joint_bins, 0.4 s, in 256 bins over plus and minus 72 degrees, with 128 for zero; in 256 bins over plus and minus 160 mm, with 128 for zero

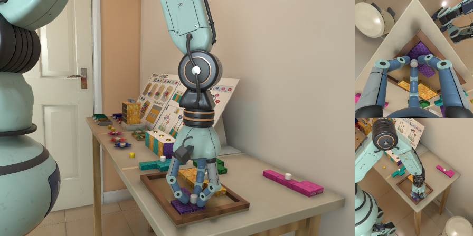R joints 29 30 125 12 19 -146, 325 -192 36, 0 1 -100, -27 96 1, 20, tips 0 -18 145, 16 9 145, -15 9 146. Torso joints 280. Base. Camera 82 -620 285, 41 89 -18, 91 -41 4

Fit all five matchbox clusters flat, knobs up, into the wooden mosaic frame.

124 123 120 121 141 139 54 128 127 129 128 128 128 127 129 129 128 128 128 128
